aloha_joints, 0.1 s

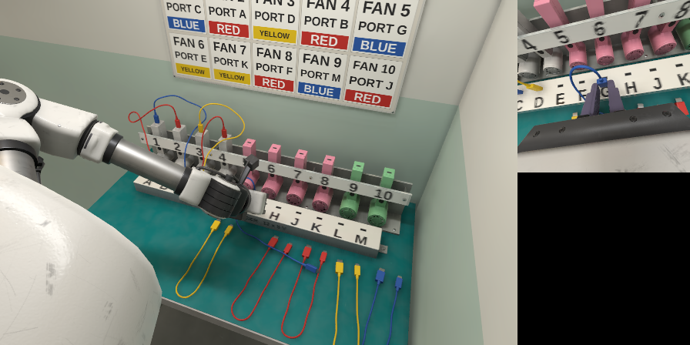R joints -59 108 115 134 147 59 74, 734 1 84, 71 3 -70, 7 -100 3, 16. Torso joints 644. Base. Camera 186 -260 691, 69 31 -65, 40 -92 -1
[-1.024, 1.883, 2.001, 2.341, 2.566, 1.035, 1.297, 0.14, 0.644, 0.000, 0.000, 0.000]

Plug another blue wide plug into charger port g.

[-0.989, 1.882, 2.023, 2.274, 2.563, 0.994, 1.351, 0.00, 0.644, 0.000, 0.000, 0.000]
